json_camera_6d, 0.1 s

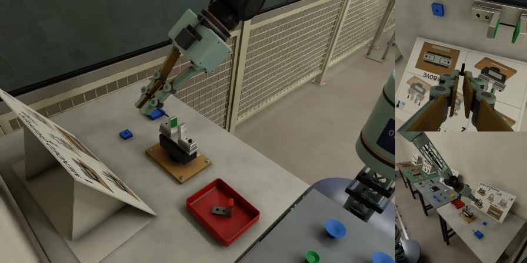R -129 -69 743, -67 70 27, 58 71 -39, 9. Camera 635, 3 -76 -64
{"arm": {"position": [-0.129, -0.069, 0.743], "rotation": [0.463, 0.108, 0.880, 0.584, 0.709, -0.395], "gripper": 0.009}}

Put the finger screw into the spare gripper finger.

{"arm": {"position": [-0.124, -0.080, 0.748], "rotation": [0.362, 0.181, 0.914, 0.632, 0.673, -0.384], "gripper": 0.000}}
